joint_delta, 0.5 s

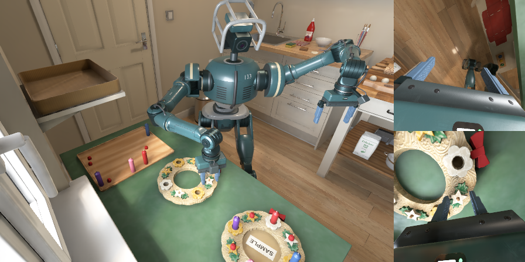R joints 81 28 -79 79 -99 96 33, 538 -140 38, 0 0 -100, -29 96 0, 47. L joints -21 126 34 101 124 -91 28, 408 349 236, 0 0 -100, 0 -100 0, 110. Torso joints 265. Base. Camera 1138 -190 705, -82 0 -58, 0 100 -1

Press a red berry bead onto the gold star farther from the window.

R504625523644530529519500 B500500500
